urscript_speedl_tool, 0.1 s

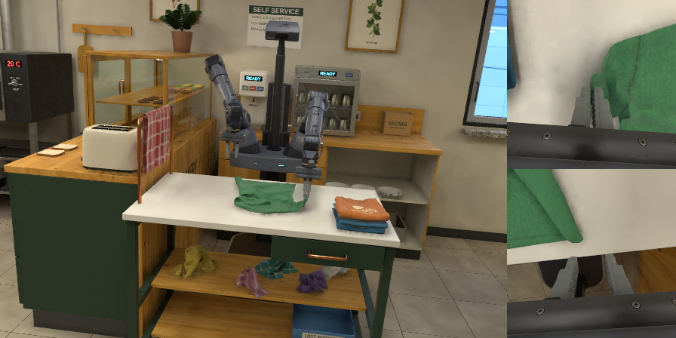R -77 540 2196, 0 100 0, -99 0 14, 34. L 266 608 1830, -2 99 -17, -99 0 14, 3. Base. Camera 1452, 2 27 96, 100 -6 0

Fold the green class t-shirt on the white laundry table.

speedl(in_tool([0.000, 0.000, 0.000, 0.00, 0.00, 0.00]), a=5) # right
rq_move(177) # right
speedl(in_tool([0.007, 0.076, -0.061, 0.01, 0.04, 0.04]), a=5) # left
rq_move(255) # left
set_base([0.000, 0.000, 0.00])
